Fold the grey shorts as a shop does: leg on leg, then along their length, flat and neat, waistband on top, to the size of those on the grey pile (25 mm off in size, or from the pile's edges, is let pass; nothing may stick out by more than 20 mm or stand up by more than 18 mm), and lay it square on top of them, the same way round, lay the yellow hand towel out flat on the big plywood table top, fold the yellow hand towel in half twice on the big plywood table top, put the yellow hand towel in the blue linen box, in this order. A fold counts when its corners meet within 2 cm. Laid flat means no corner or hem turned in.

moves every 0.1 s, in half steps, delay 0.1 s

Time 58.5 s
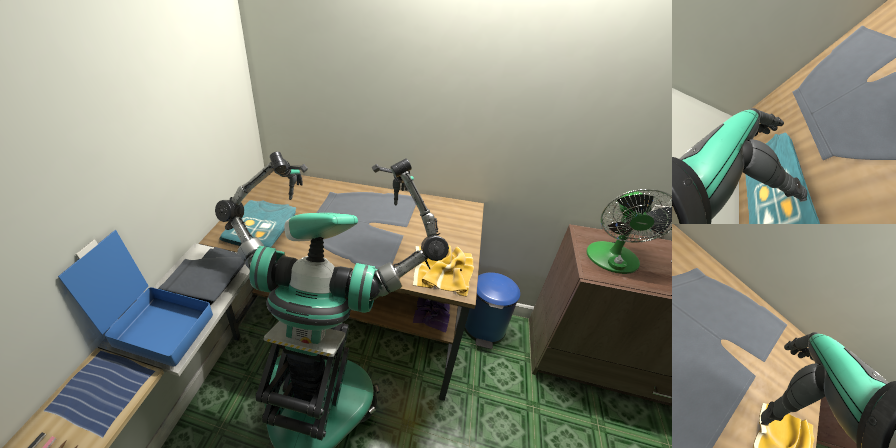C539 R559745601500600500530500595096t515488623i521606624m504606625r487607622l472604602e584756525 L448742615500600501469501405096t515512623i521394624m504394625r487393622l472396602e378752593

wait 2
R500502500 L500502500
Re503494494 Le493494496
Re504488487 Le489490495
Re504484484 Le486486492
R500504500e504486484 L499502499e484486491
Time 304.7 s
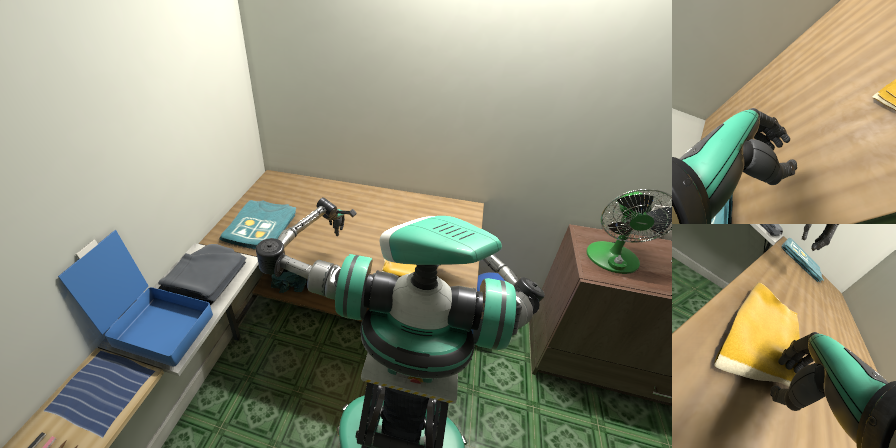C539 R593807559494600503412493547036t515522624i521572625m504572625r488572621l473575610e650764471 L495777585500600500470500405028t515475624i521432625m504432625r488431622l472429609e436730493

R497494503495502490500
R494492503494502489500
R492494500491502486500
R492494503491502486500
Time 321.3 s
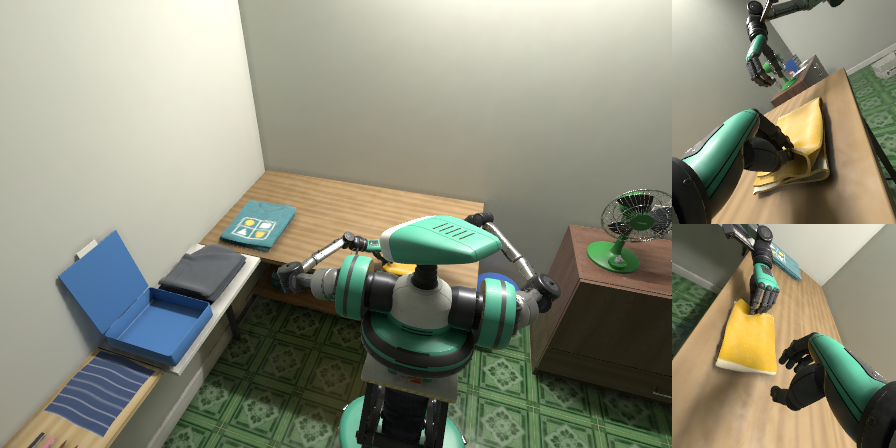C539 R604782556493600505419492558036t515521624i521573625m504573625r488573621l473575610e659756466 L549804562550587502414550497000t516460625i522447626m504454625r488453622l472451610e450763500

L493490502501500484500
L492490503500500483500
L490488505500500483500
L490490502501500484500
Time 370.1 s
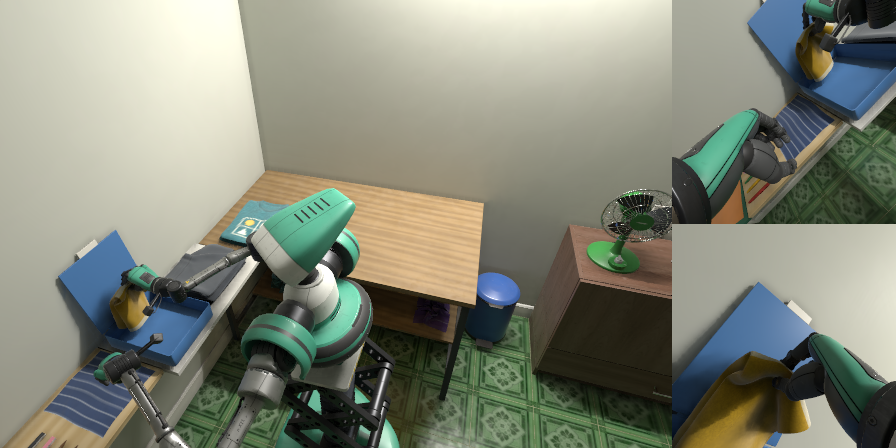C539 R303759494425558531447418522005t517535625i522554627m508555628r488545621l472549609e421746525 L340757402493600506580509441026t515474625i521432625m504433625r487432622l472430609e421736329

R500502500
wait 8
R501498499
hold
hold
hold
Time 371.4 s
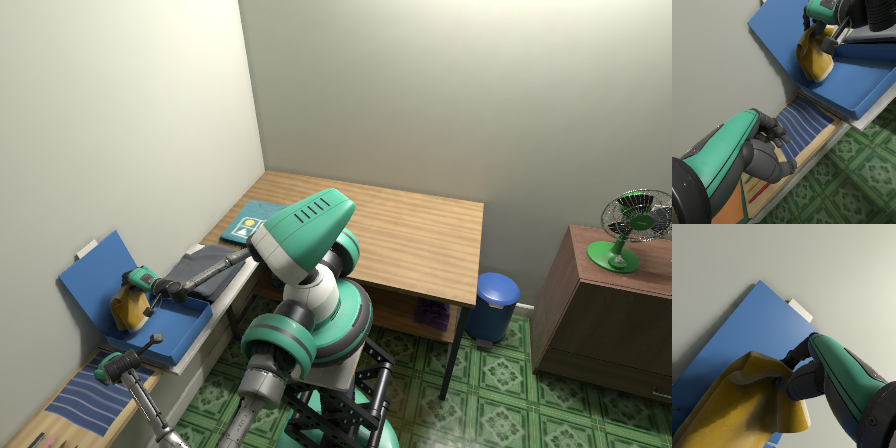C539 R303760494425558532447418522005t517535625i522554627m508555628r488545621l472549609e421746525 L340757402493600506580509441026t515474625i521432625m504433625r487432622l472430609e421736329

R501498501
hold
hold
hold
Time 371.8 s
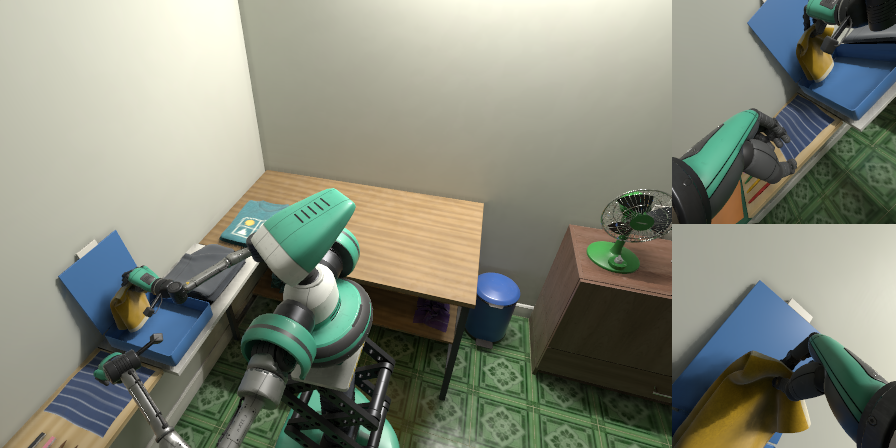C539 R303759494425558531447418522005t517535625i522554627m508555628r488545621l472549609e421746525 L340757402493600506580509441026t515474625i521432625m504433625r487432622l472430609e421736329

hold
hold
hold
hold
hold
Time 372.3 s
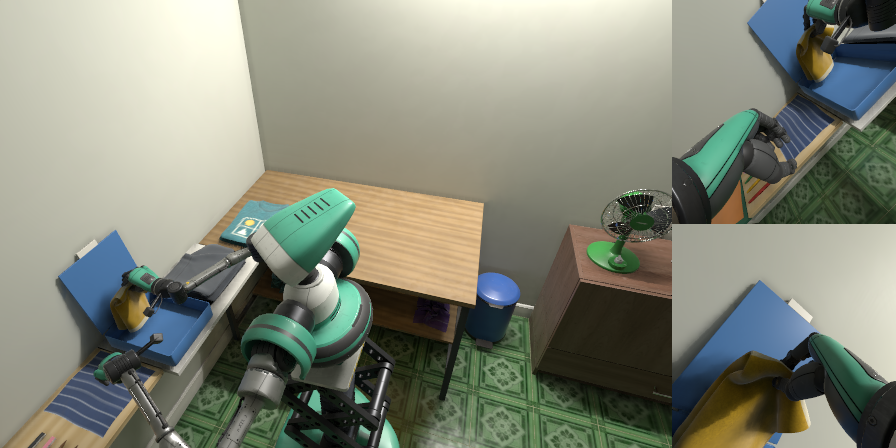C539 R303759494425558532447418522005t517535625i522554627m508555628r488545621l472549609e421746525 L340757402493600506580509441026t515474625i521432625m504433625r487432622l472430609e421736329

hold
hold
hold
hold
hold
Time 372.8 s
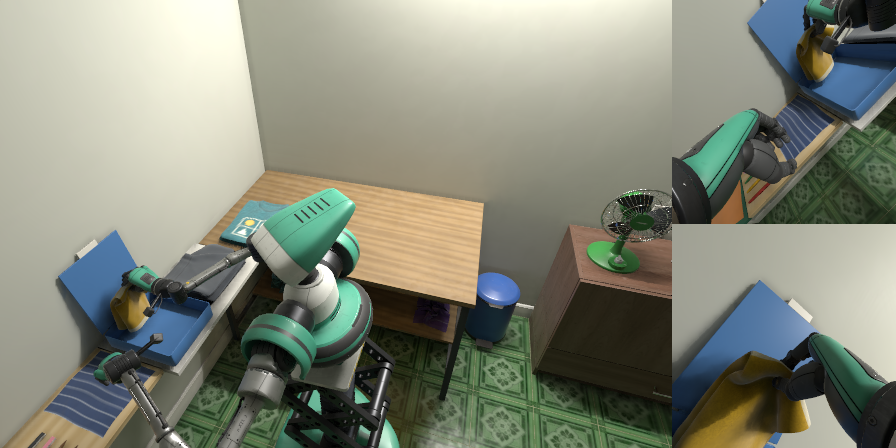C539 R303759494425558532447418522005t517535625i522554627m508555628r488545621l472549609e421746525 L340757402493600506580509441026t515474625i521432625m504433625r487432622l472430609e421736329

hold
hold
hold
hold
hold
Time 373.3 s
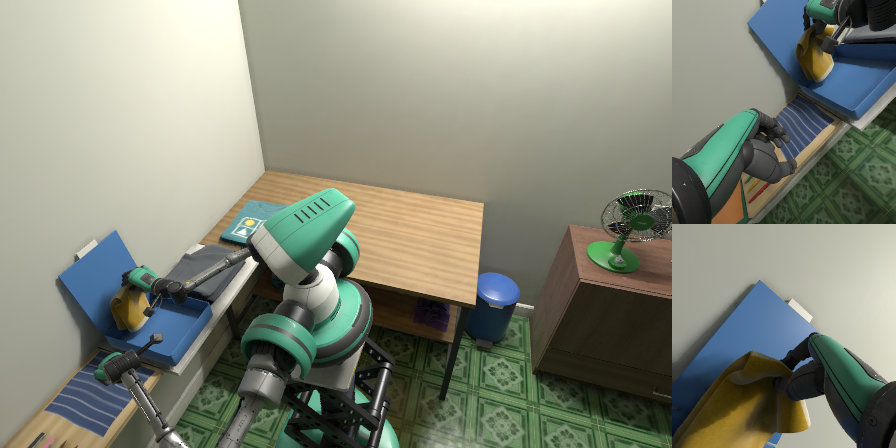C539 R303759494425558532447418522005t517535625i522554627m508555628r488545621l472549609e421746525 L340757402493600506580509441026t515474625i521432625m504433625r487432622l472430609e421736329

hold
R497500500
R493500502
R489502503
R487502505
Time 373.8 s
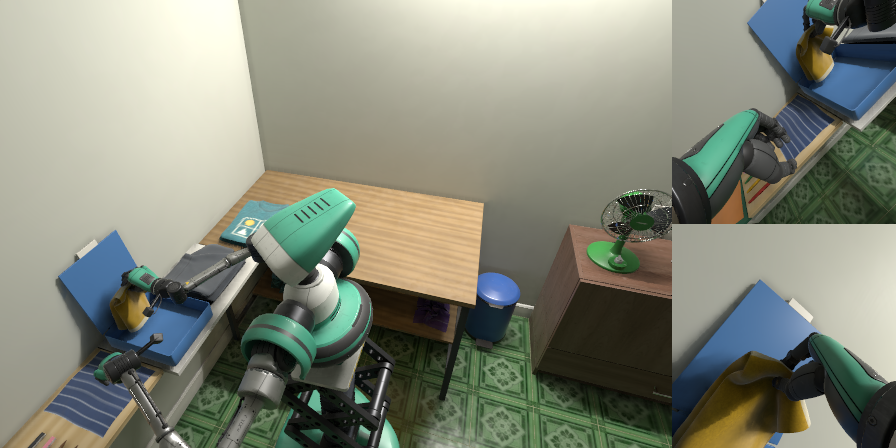C539 R302760494425558532447418522005t517535625i522554627m508555628r488545621l472549609e421746524 L340757402493600506580509441026t515474625i521432625m504433625r487432622l472430609e421736329

R486504506501498501500
R489508506
R493512504
R497512500
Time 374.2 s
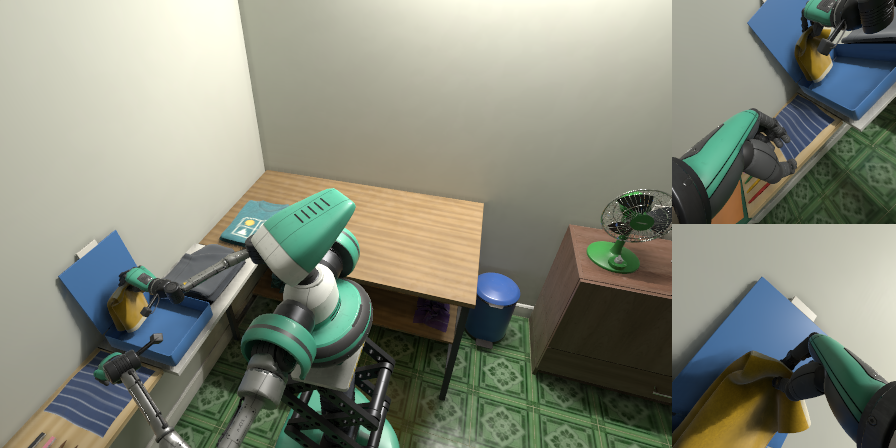C539 R299761495424557531447418521005t517535625i522554627m508555628r488545621l472549609e420746523 L340757402493600506580509441026t515474625i521432625m504433625r487432622l472430609e421736329

R501514499
R504518498
R506518500
R507514498
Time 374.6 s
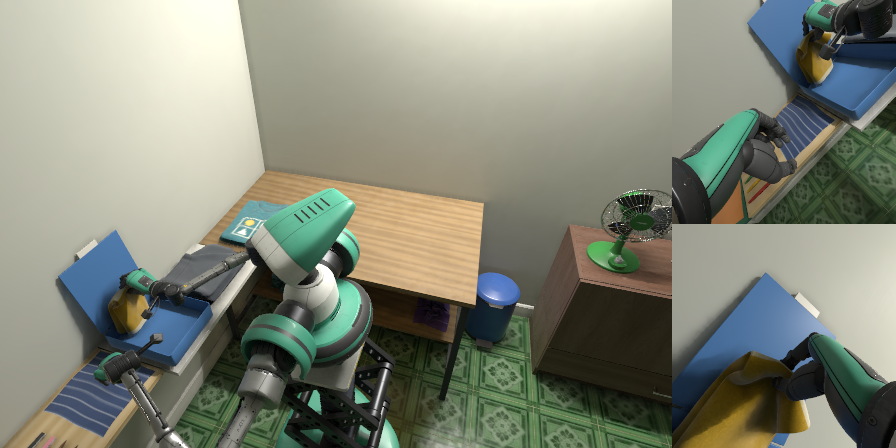C539 R299765495424557531447418521005t517535625i522554627m508555628r488545621l472549609e421748522 L340757402493600506580509441026t515474625i521432625m504433625r487432622l472430609e421736329

R511510497
R514508497
R517506494e503498511
R518506495
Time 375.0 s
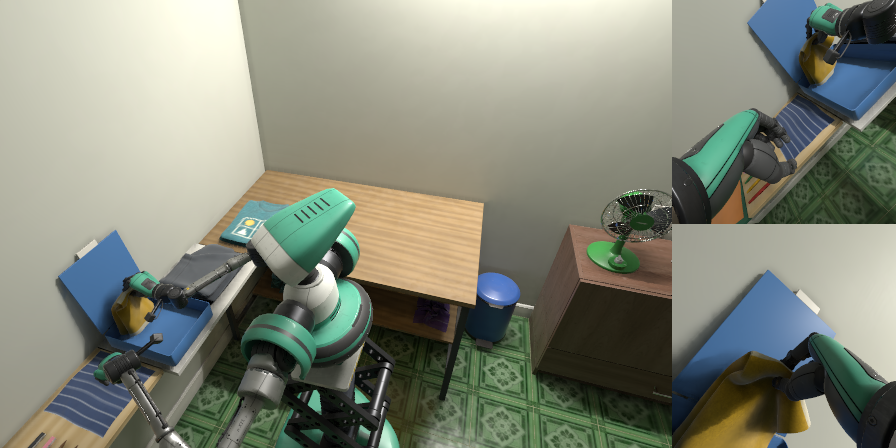C539 R302767494424557531447418521005t517535625i522554627m508555628r488545621l472549609e422749524 L340757402493600506580509441026t515474625i521432625m504433625r487432622l472430609e421736329

R520506494
R520506494
R517506494
R517506494
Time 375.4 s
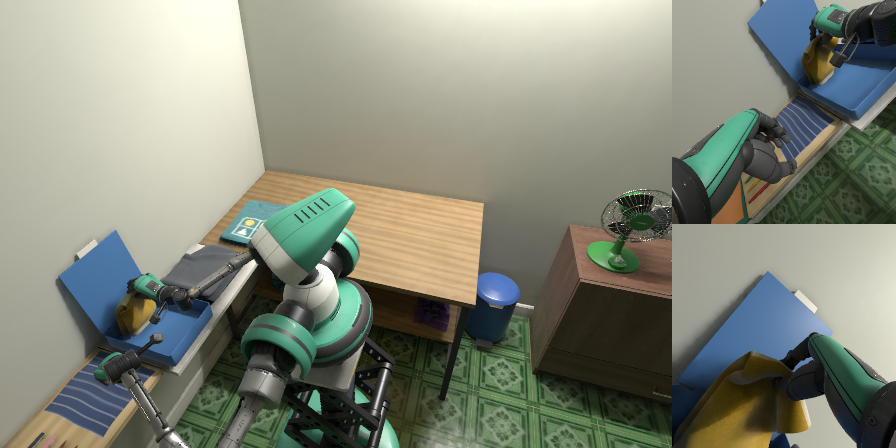C539 R305768493424557531447418521005t517535625i522554627m508555628r488545621l472549609e423750526 L340757402493600506580509441026t515474625i521432625m504433625r487432622l472430609e421736329

R517506494
R517506494
R517506494
R517504494
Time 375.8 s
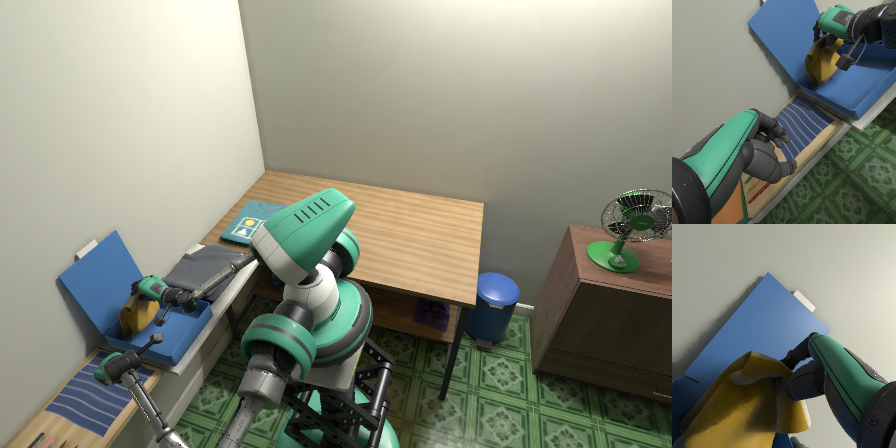C539 R309770492424557531447418521005t517535625i522554627m508555628r488545621l472549609e424751528 L340757402493600506580509441026t515474625i521432625m504433625r487432622l472430609e421736329

R517506494
R515508493
R514510494
R513510495
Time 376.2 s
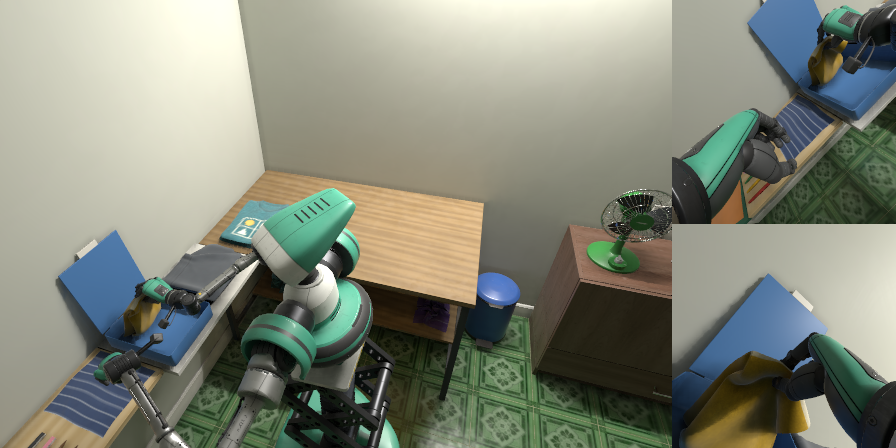C539 R312771491424557531447418521005t517535625i522554627m508555628r488545621l472549609e425752529 L340757402493600506580509441026t515474625i521432625m504433625r487432622l472430609e421736329

R513510495
R513512498
R511512497
R508512497e501500501
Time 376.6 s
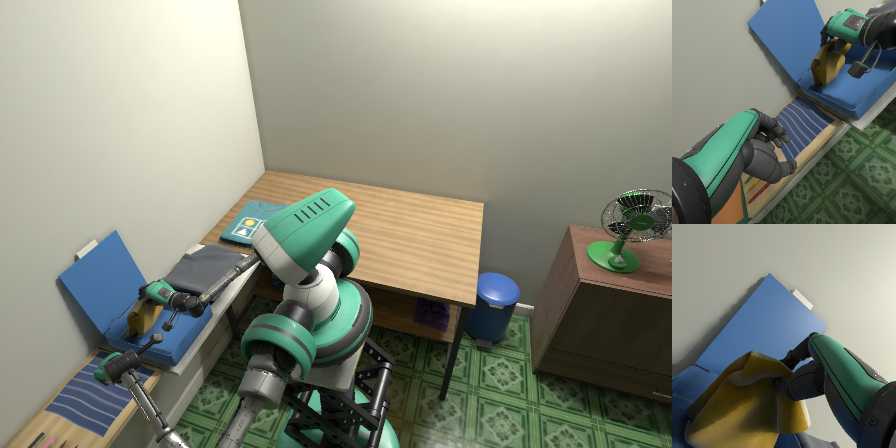C539 R315774490424557531447418521005t517535625i522554627m508555628r488545621l472549609e426754530 L340757402493600506580509441026t515474625i521432625m504433625r487432622l472430609e421736329

R506508497
R503504500
hold
hold
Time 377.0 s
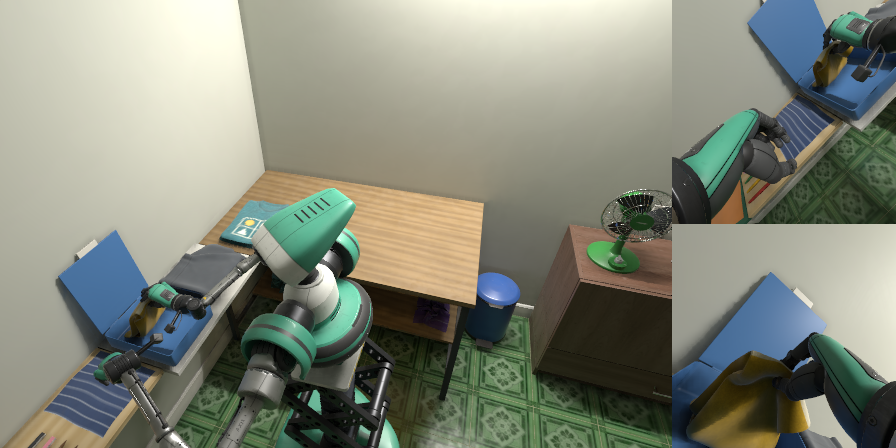C539 R316776490424557531447418521005t517535625i522554627m508555628r488545621l472549609e426754530 L340757402493600506580509441026t515474625i521432625m504433625r487432622l472430609e421736329

hold
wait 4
R504500498
R508500497
R510502495
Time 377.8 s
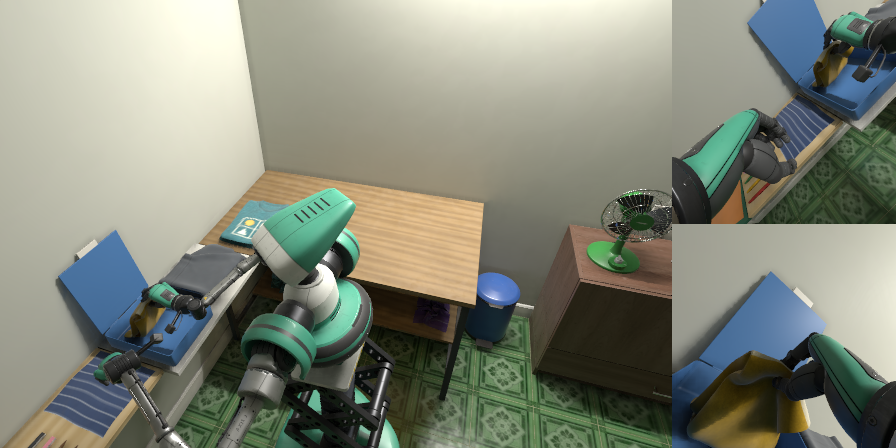C539 R317776489424557531447418521005t517535625i522554627m508555628r488545621l472549609e426755530 L340757402493600506580509441026t515474625i521432625m504433625r487432622l472430609e421736329

R513502495
R515504493
R517504494
R518506492
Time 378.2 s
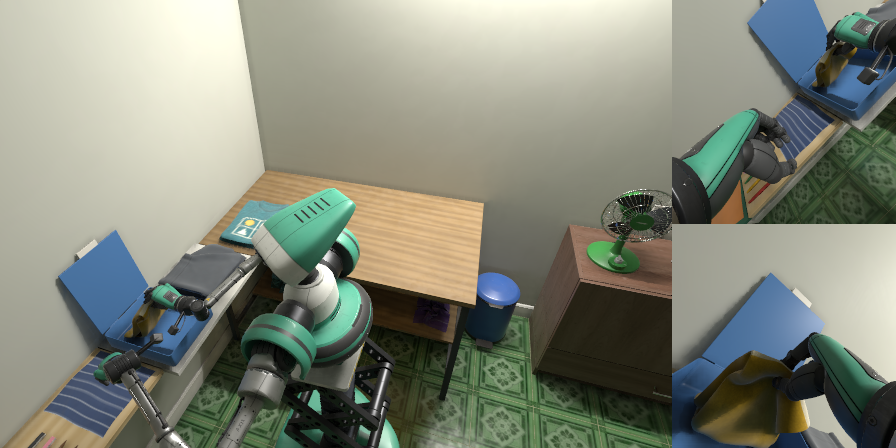C539 R320777488424557531447418521005t517535625i522554627m508555628r488545621l472549609e427756531 L340757402493600506580509441026t515474625i521432625m504433625r487432622l472430609e421736329

R517506494
R517508494499500499500
R517508494
R515510495
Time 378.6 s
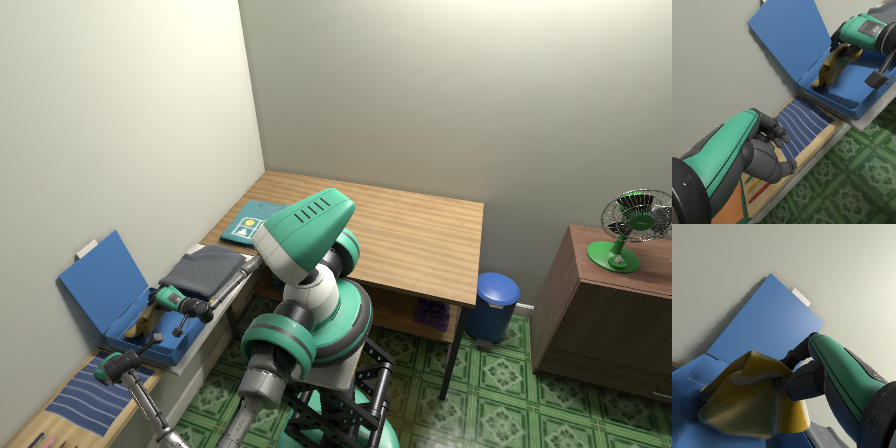C539 R323779487424558531447418522005t517535625i522554627m508555628r488545621l472549609e428757532 L340757402493600506580509441026t515474625i521432625m504433625r487432622l472430609e421736329

R514510494e501500501
R514512494
R514512494499500499500
R513514495
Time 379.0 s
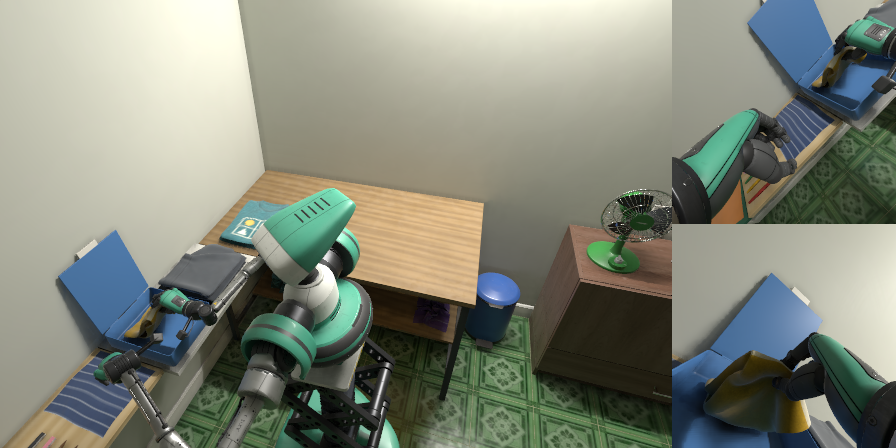C539 R326782486425558531446419522005t517535625i522554627m508555628r488545621l472549609e429758532 L340757402493600506580509441026t515474625i521432625m504433625r487432622l472430609e421736329

R508510497
R507508498
R504506498
R503504500
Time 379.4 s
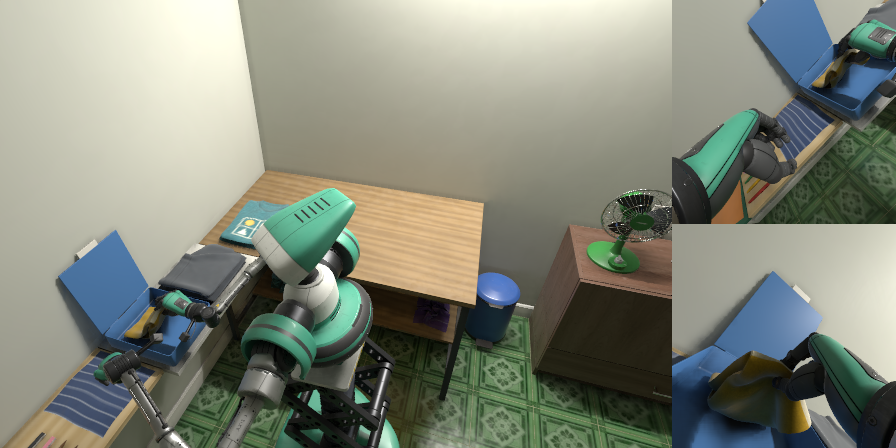C539 R328784485425558530446419523005t517535625i522554627m508555628r488545621l472549609e430759532 L340757402493600506580509441026t515474625i521432625m504433625r487432622l472430609e421736329

hold
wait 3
R503498500
R504498498501500499500
R507500496
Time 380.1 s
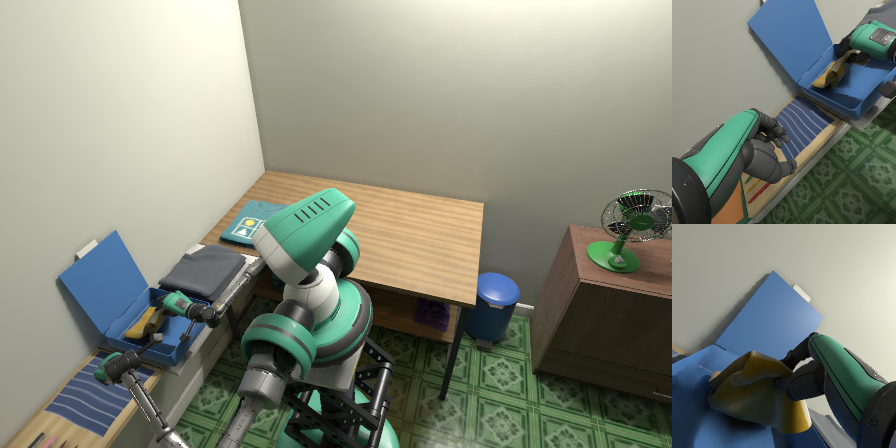C539 R328784485425559531446419523005t517535625i522554627m508555628r488545621l472549609e430759532 L340757402493600506580509441026t515474625i521432625m504433625r487432622l472430609e421736329

R508500497499500499500
R511500497499500499500
R511500497
R510502495501500499500
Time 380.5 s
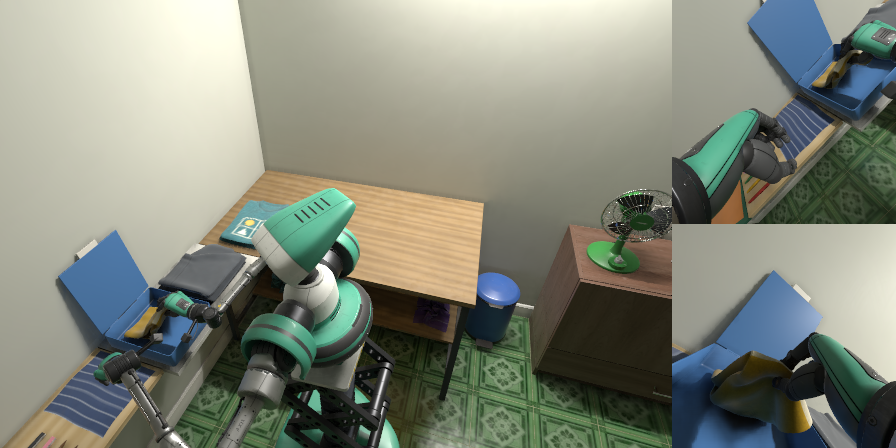C539 R330784485426560530445420523005t517535625i522554627m508554628r488545621l472549609e430760533 L340757402493600506580509441026t515474625i521432625m504433625r487432622l472430609e421736329

R508502497
R508500497
R506500497499502499500
hold
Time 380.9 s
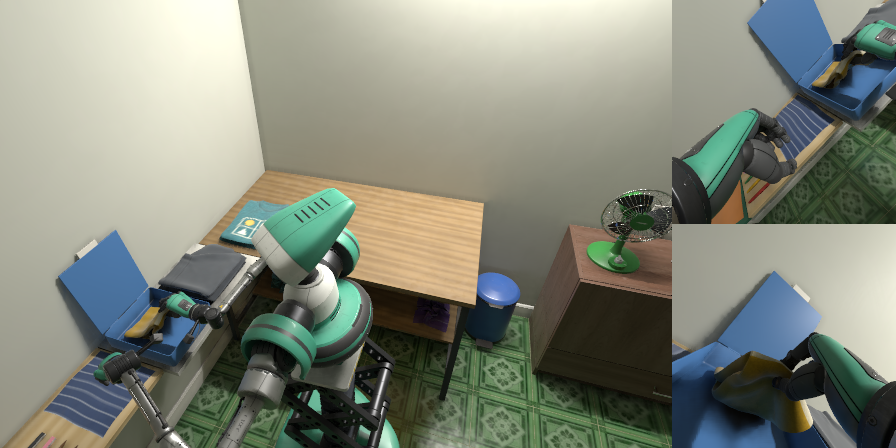C539 R332784484426560531445420523005t517535625i522554627m508554628r488545621l472549609e431760533 L340757402493600506580509441026t515474625i521432625m504433625r487432622l472430609e421736329

hold
R501498501
hold
hold
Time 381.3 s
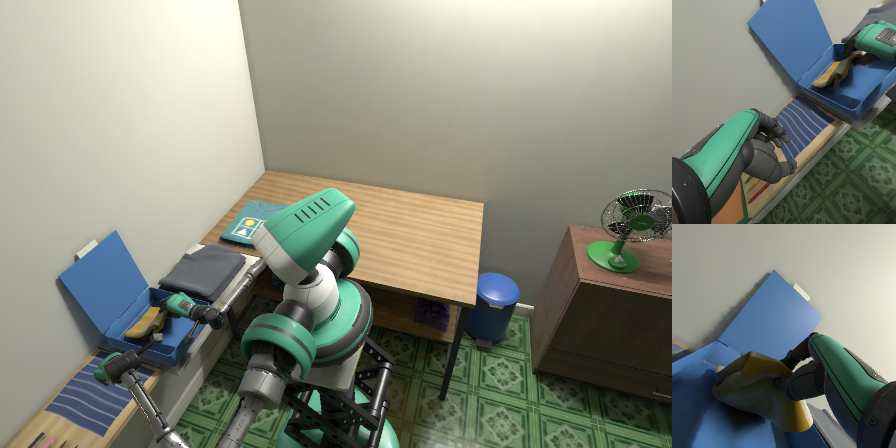C539 R332784484427561531444420524005t517535625i522554627m508554627r488545621l472549609e431760533 L340757402493600506580509441026t515474625i521432625m504433625r487432622l472430609e421736329

hold
R501500499
R504500498
R506500497500498500500
R507500498
R508500497
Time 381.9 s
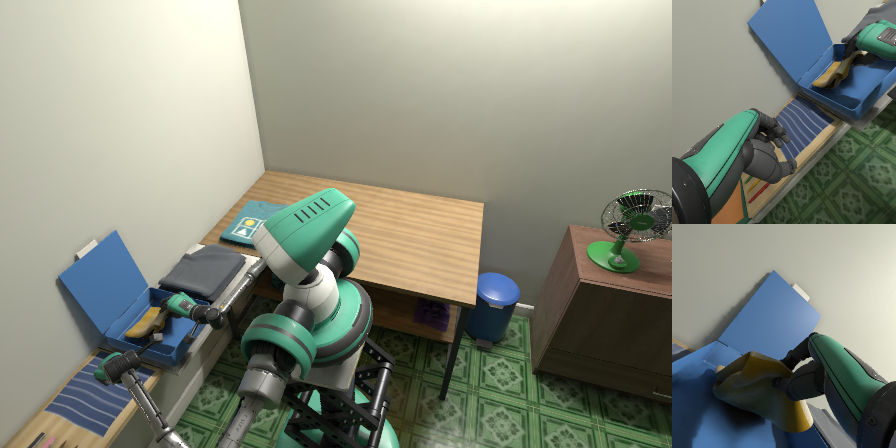C539 R333784484426560531444420523005t517535625i522554627m508554627r488545621l472549609e431760533 L340757402493600506580509441026t515474625i521432625m504433625r487432622l472430609e421736329

R510500495500500497500
R508500497e499494504
R507498498
R507498498
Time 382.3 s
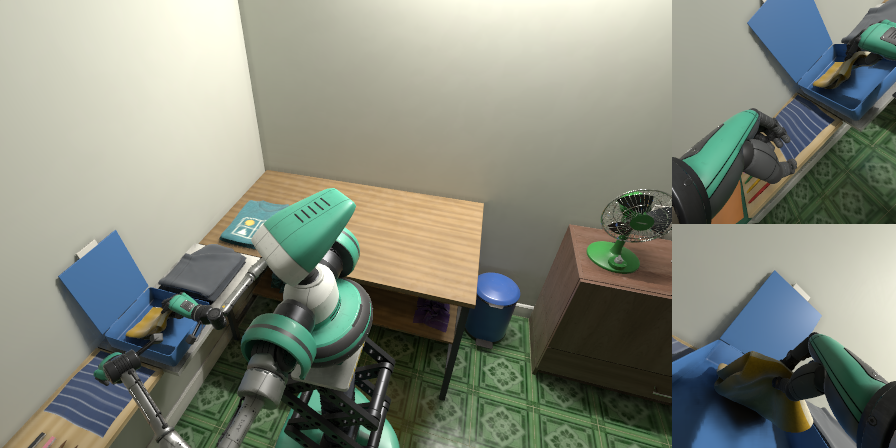C539 R335785483427561531443421523005t517535625i522554627m508554627r488545621l472549609e431760534 L340757402493600506580509441026t515474625i521432625m504433625r487432622l472430609e421736329

hold
R501500499500498500500
hold
hold
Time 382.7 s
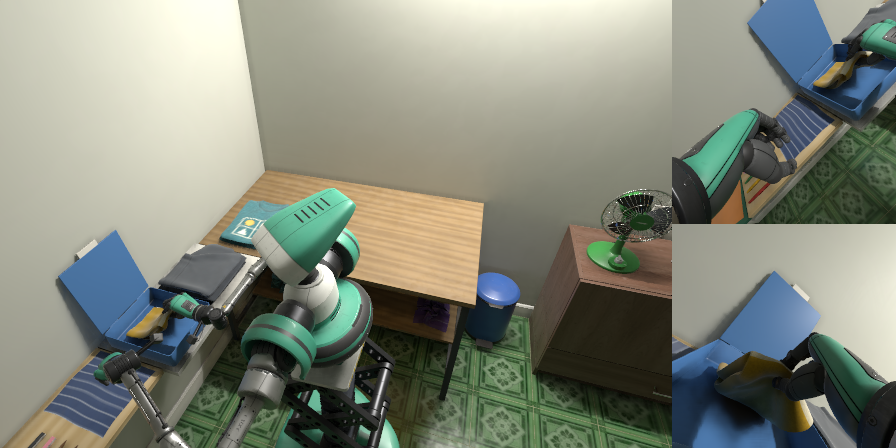C539 R335785483427561530443421523005t517535625i522554627m508554627r488545621l472549609e431760534 L340757402493600506580509441026t515474625i521432625m504433625r487432622l472430609e421736329

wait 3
R501500501499500499500
R503502500
R501506499498500496500
R501508499497500494500
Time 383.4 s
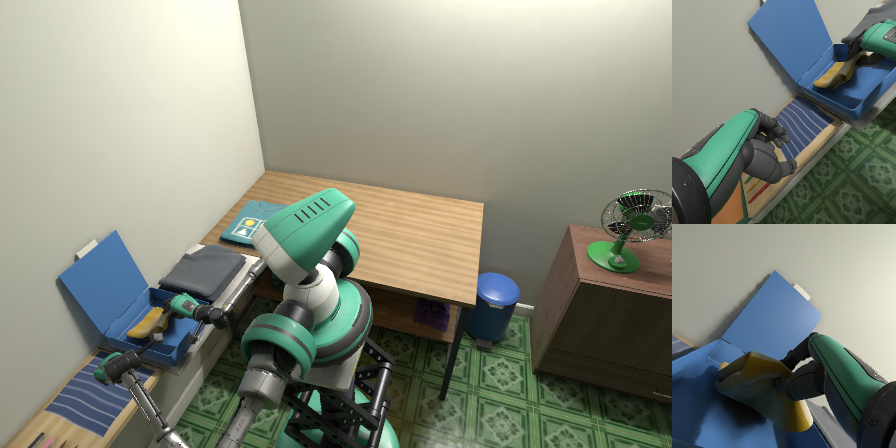C539 R336785483428562530442422523005t517535625i522554627m508554627r488545621l472549609e431760534 L340757402493600506580509441026t515474625i521432625m504433625r487432622l472430609e421736329

R501508501496500493500
R503510500497500492500
R503510500498502493500
R501510499497502494500
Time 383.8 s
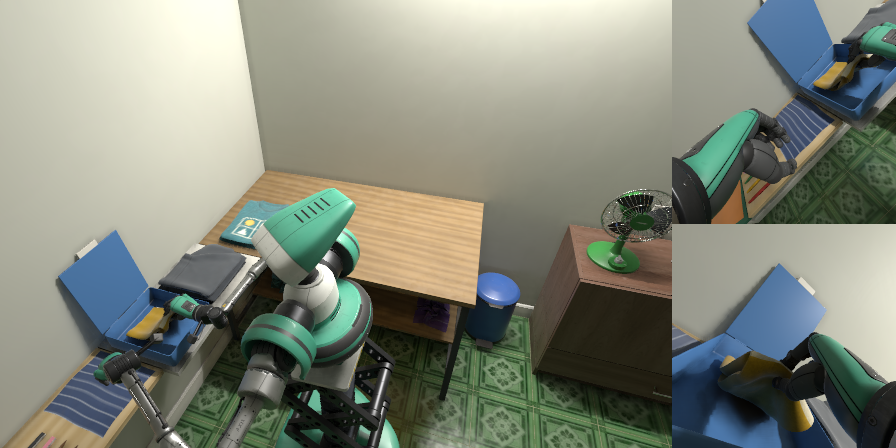C539 R336788483432567528438426526005t517535625i522554627m508554627r488545621l472549609e432761534 L340757402493600506580509441026t515474625i521432625m504433625r487432622l472430609e421736329

R500510500496500493500
R500510500496500493500
R500508500497500494500
R501510499498500493500
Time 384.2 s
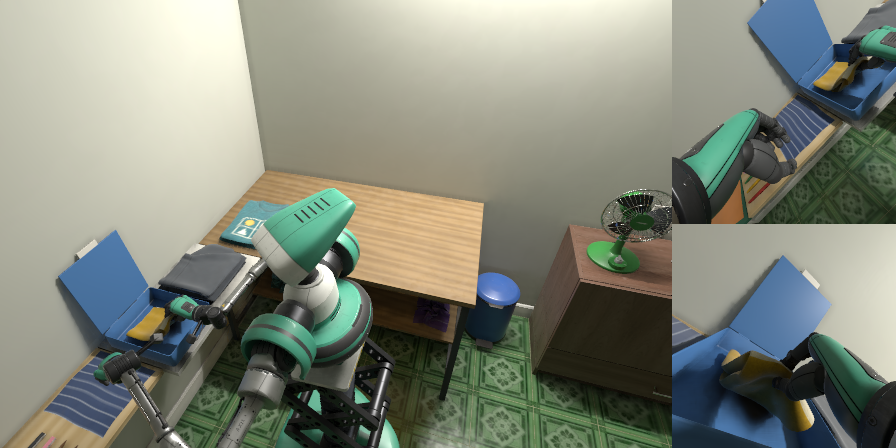C539 R336790483435571527435430528005t517534625i522554627m508554627r488545621l472549609e432761534 L340757402493600506580509441026t515474625i521432625m504433625r487432622l472430609e421736329

R501510499497500492500
R500510500497500492500
R500510500496500493500
R500508500496500493500
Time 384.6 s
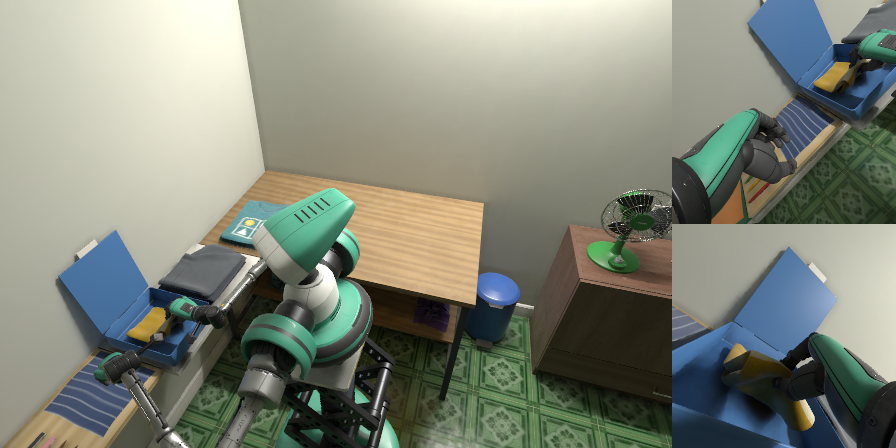C539 R336793482439575525431434529005t517534625i522554627m508554627r488545621l472549609e432762533 L340757402493600506580509441026t515474625i521432625m504433625r487432622l472430609e421736329

R500510500497500492500
R500510500498500493500e497494500
R500510500497500494500
R500506500497500494500
